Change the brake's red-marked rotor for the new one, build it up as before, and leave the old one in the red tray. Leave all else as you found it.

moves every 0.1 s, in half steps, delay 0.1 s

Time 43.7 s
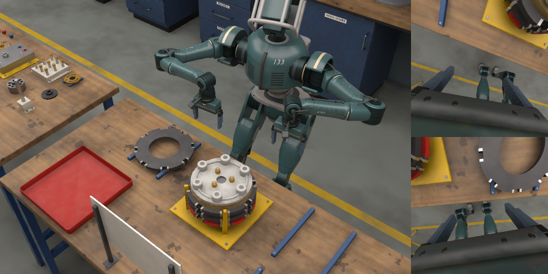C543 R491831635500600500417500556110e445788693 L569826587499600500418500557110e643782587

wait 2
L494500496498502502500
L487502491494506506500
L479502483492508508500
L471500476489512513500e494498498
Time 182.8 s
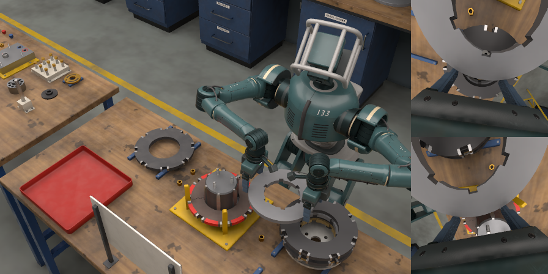C543 R536821536498600503443501418092e495772597 L584821503502600498558501582092e657771493

R606492432494496494500 L580494468504496504500e589522523
R606496432494498494500 L578498468504498504500e586528527
R605506436492498494500 L574510470504498504500e580534530
R589534445 L561536479504498504500
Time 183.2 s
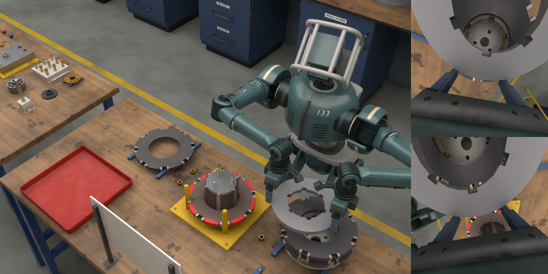C543 R554823524498600503446502416092e509772582 L603823493502600498554501584092e677778499

R572560456492500494500 L543562488
R549568471 L518570499
R531560482 L498564508
R521542489 L489544515
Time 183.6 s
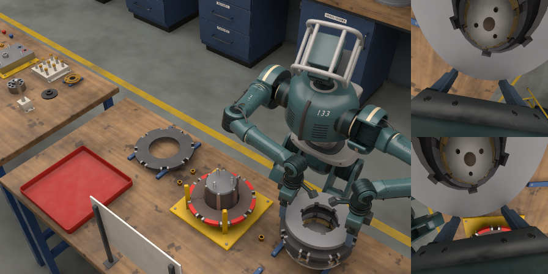C543 R562838519498600503447501415092e515779577 L611838489502600498553501585092e684784503

R520524491 L487526515
R520508491 L487510515
hold
hold
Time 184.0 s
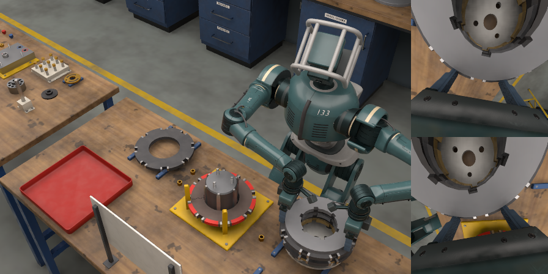C543 R562841519498600502447501415092e515781576 L611841489502600498553501585092e684785503

R508502498 L498504508
R498498504 L510502501
R490484507 L516488497
R486462509500500500500 L512466493
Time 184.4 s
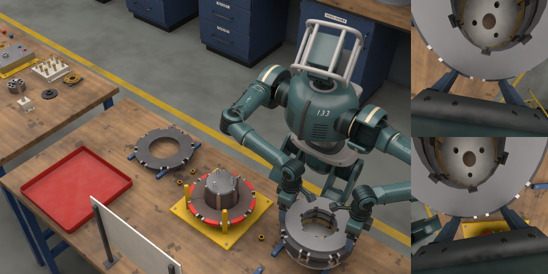C543 R561840520500600500447500415091e513781578 L613840488500600499554500584090e686786504

R485434511500494500500 L500438500502508500500
R479420517500484502500 L486420509500518498500
R458432536502460506500 L459430526496544496500e459466476
R435458556504436508500 L436454544494570494500e436456467
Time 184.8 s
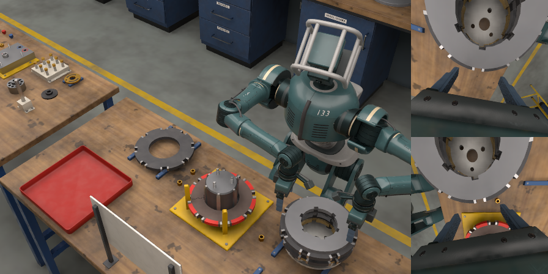C543 R555825525498600501461500408091e508773583 L609826491501600498568501574090e682781502

R419480566503424510500 L421476552492584492500e424458464
R418494569501420510500 L415492555492590494500e416464467
R419500566501418510500 L413500555492592496500e414466473
R419500566499418512500 L413500555490594499500e413470479
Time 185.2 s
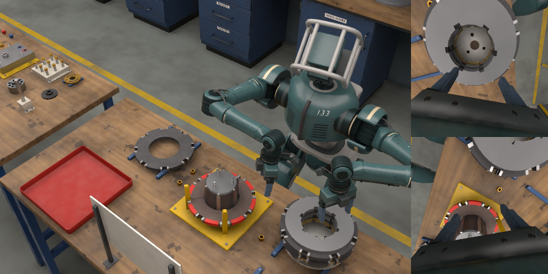C543 R537822540490600497520499402091e493772598 L591823503502599490599500515090e664773495

R418500569497418512500 L411500557488594503500e415476485
R419500566497420510500 L411500557490592505500
R421500564494420508500 L411500557490592505500
R423500564492418506500 L409500557492592506500
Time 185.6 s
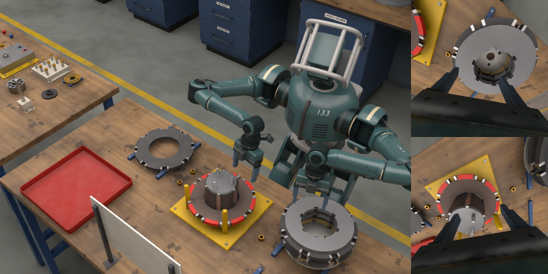C543 R520822554488598486573499432091e481776622 L572823515490598484584500446090e645769492

R421500566492418506500 L407498561492592508500
R423500566490418505500e488526643 L409498561495592510500e430498506
R425500566490420503500 L411500561497592510500
R429500566490422503500 L415500561497590510500
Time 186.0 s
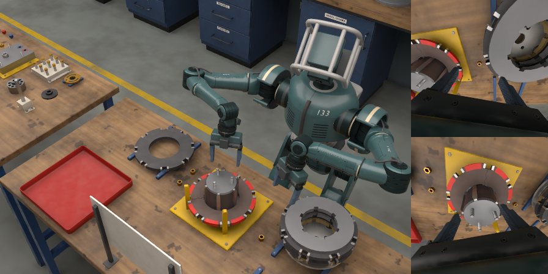C543 R503822569497596473599499486091e478782653 L552822529475596492529500404090e629769493

R431504564490422501500 L419506560499586512500
R433514562490426499500 L425518556501580510500
R450542545492444500500 L446546539502558508500
R471574528496466500500 L471576522502534504500
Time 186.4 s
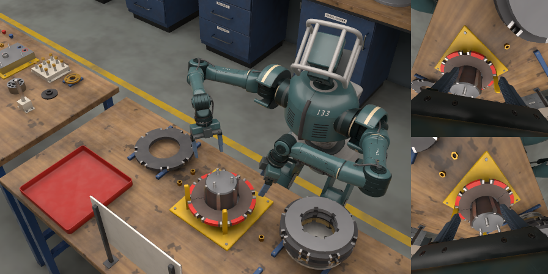C543 R489827581513594468593500537091e483788673 L536827541468594509473500404090e616776494

R489594513500484500500 L490594507500514502500e486544499
R496598504 L498598500
R500582502 L502580500
R502558500 L502558500
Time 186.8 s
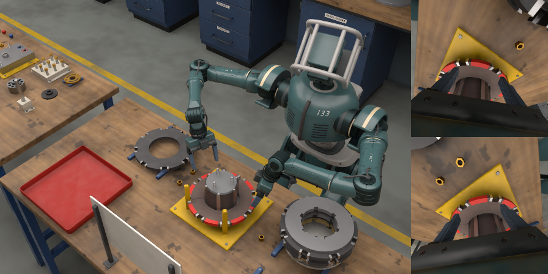C543 R488845583516594469590499544091e484791675 L535845542468594511467500406090e614784494

R500532500 L502530500
R500510500
L500500500
L500500500500502500500
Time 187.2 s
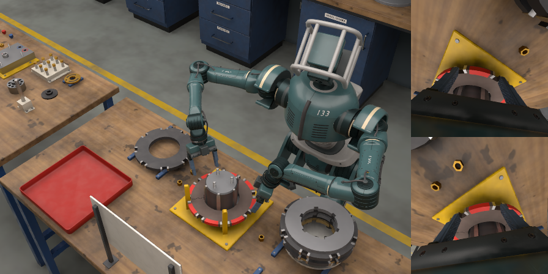C543 R488850583515594469590500543091e484793675 L535851542468594511467500405090e614788494

hold
R500500500
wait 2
R502516494e496494492 L494514500
R505532488e493498484 L486530503
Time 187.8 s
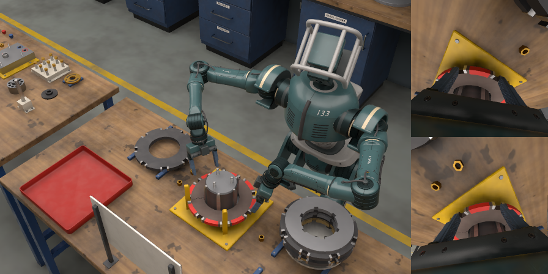C543 R488851582515594469590500543091e484793674 L535851542468594512467500406090e613789494

R505538486e493508482 L484536503
R505534490e495510486 L488530503
R504520496e498506492 L494518502
R502506498e500504498
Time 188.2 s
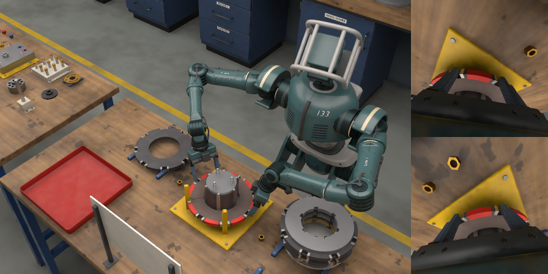C543 R489858580515594469590499544091e482794671 L532858543468594512466500406090e610792495

hold
R500500500500500500460 L500500500500498500460
R500500500500500500460 L502500500500498500460
R500500500500500500460 L500500500500500500460
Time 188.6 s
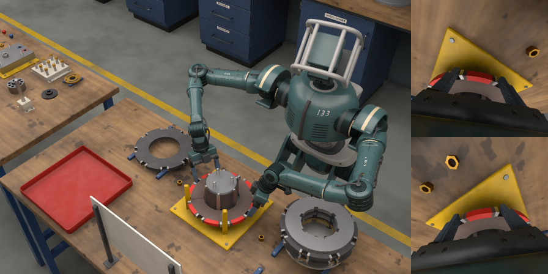C543 R489858580515594469590500543085e483795671 L532858543468594511467500406084e610792495

R500500502500500500490 L500500500500500500490
R500500500500500500490 L500500500500500500490
R500500500500500500490 L500500500500500500490
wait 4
R500486500 L500486500
R498472500 L500472500
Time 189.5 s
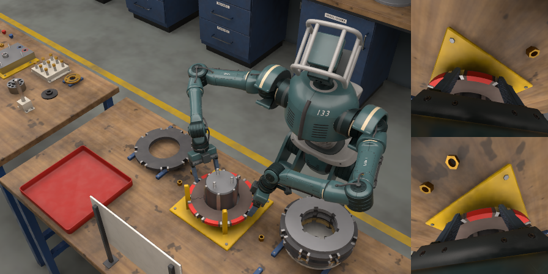C543 R489858580516594470590499543084e483794671 L532858543468594512467501406084e610792495

R498450498 L498450498
R498430498 L500430498
R500422500 L500420498
R500420500 L500420500
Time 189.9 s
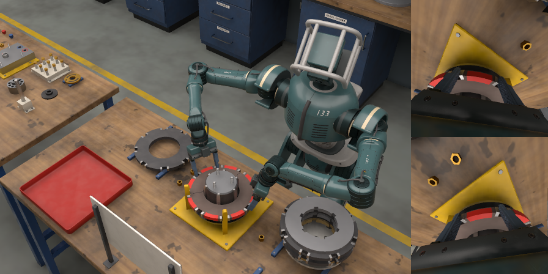C543 R489845580516594470590499544084e483792672 L532845543469594512467501406084e611785495

R500420500 L500420500
R500420498 L500420500e504456504
R500420498 L500420500e502456506
R500424498 L498422500e504458506
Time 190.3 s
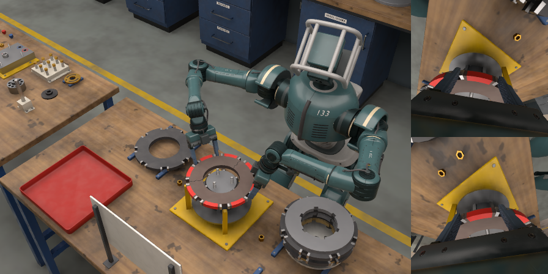C543 R489828580516594470590499544084e482788671 L532828543469594512467501406084e612777495

R500436500 L498434500
R500450500 L500450502
R500472500 L500472502
hold
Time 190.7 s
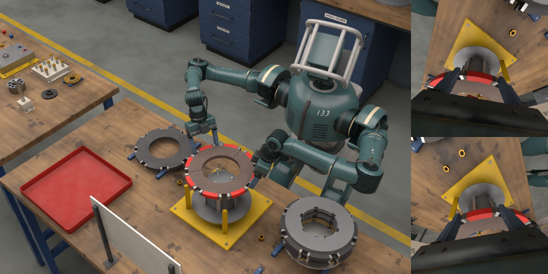C543 R489818580516594470590499544084e482786669 L532818543469594512467501406084e612771496

L500496500
hold
R502496500
B500499500
B500497500
B501494500
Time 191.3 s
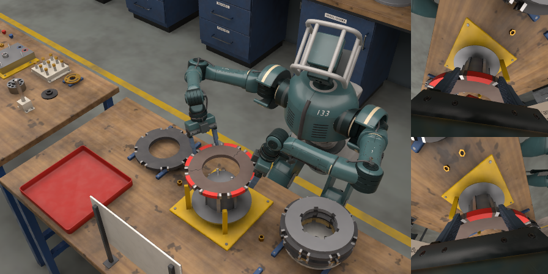C543 R489818580516594470590499544084e481786670 L531818543469594512467501406084e612771497

B501492500
B501489500
B501487500
B502485500
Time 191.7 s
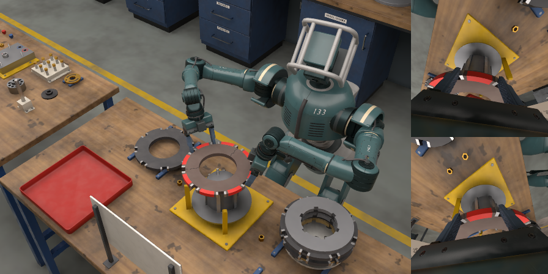C543 R485818583516594470590499544084e478786672 L528818546469594512467501406084e608772499

B502484500
B502482500
B502479500
B502477500
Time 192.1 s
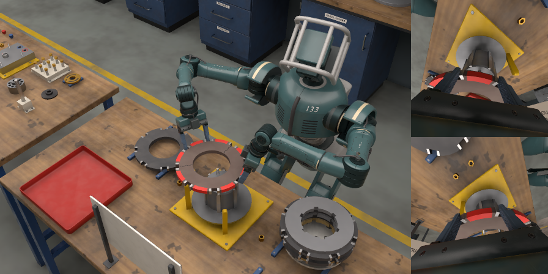C543 R478818588516594470590499544084e471786677 L521818550469594512467501406084e602772504

B502475500
B503474500
B503472500
B503470500
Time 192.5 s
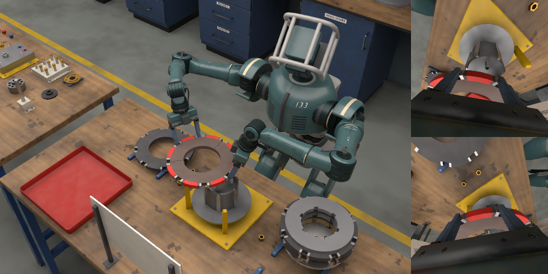C543 R469818594516594470590499544084e462786684 L512818557469594512467501406084e592772511

B504469500
B504468500
B504467500
B503465500
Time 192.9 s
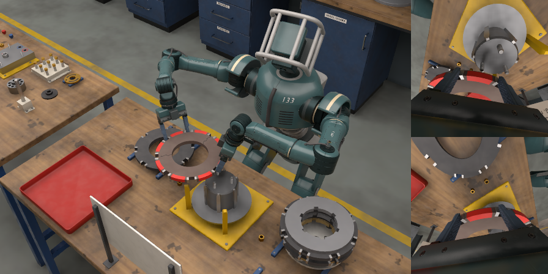C543 R457818603516594470590499544084e450786692 L500818565469594512467501406084e581772519

B503464499
B504463499
B505462500
B504461500
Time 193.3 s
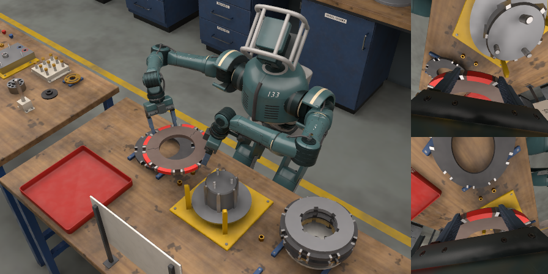C543 R446818611516594470590499543084e440786700 L488818574469594512467501406084e571772526

B504461500
B504461500
B504461500
B504460500
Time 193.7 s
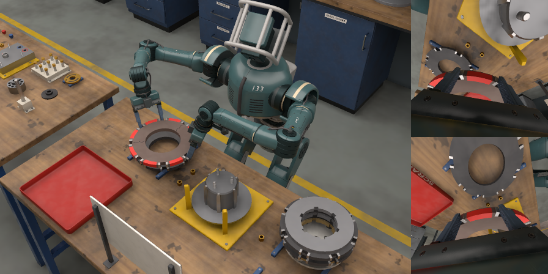C543 R430818623516594470590499543084e422786712 L472818586469594512467501406084e553772539

B505460500
B505460500
B504461500
B504461500
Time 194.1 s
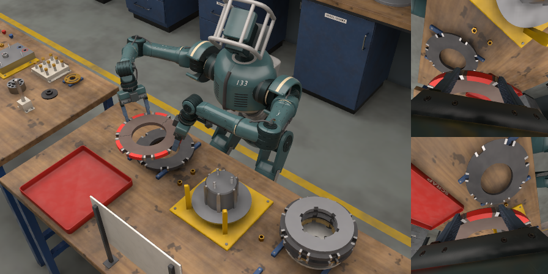C543 R415818633516594470590499543084e408786722 L458818596469594512467501406084e538772549

R502496500 B504462500
B504462500
B504463500
B504464500
